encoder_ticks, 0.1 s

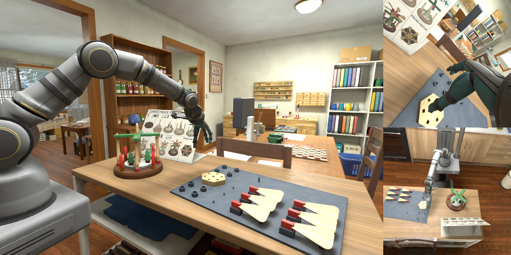R joints 28 39 10 77 7 28 -20, 626 -169 995, 2 0 -100, 99 -11 2, 81, tips 13 -10 103, 20 89 104, 5 89 105. Torso joints 578. Base. Camera -78 -561 1190, 84 53 -16, 53 -85 0
2361,2494,2166,2919,2123,2363,1819,81,13,-10,103,20,89,104,5,89,105,578,0,0,2048

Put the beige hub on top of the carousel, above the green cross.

2492,2561,2249,2919,2156,2334,1658,81,13,-10,104,20,90,104,5,90,105,578,0,0,2048
